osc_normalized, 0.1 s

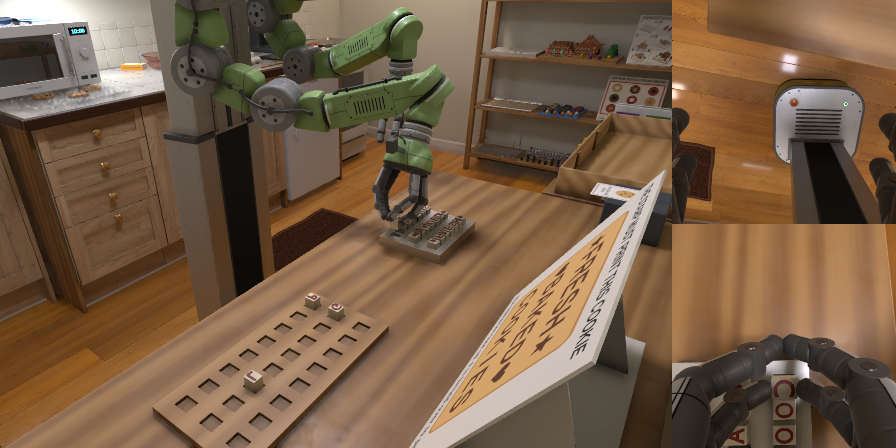R 475 -184 72, -8 -46 -88, -99 16 0, 0, tips 18 -7 146, 18 6 146, -18 16 147, -18 -17 146. L 344 182 127, 0 0 -100, 0 -100 0, 126, tips 18 74 147, 18 -74 147, -18 -74 147, -18 74 147. Base. Camera 773 -978 486, -42 78 -46, 89 46 -2

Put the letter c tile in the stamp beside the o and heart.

[0.001, 0.003, -0.008, 0.000, 0.000, 0.000, 1.00, 0.000, 0.000, 0.000, 0.000, 0.000, 0.000, 0.000, 0.000, 0.000, 0.000, 0.000, 0.000, 0.000, 0.000, 0.000, 0.000, 0.000, 0.000, -1.00, 0.000, 0.000, 0.000, 0.000, 0.000, 0.000, 0.000, 0.000, 0.000, 0.000, 0.000, 0.000, 0.000, 0.000, 0.000]
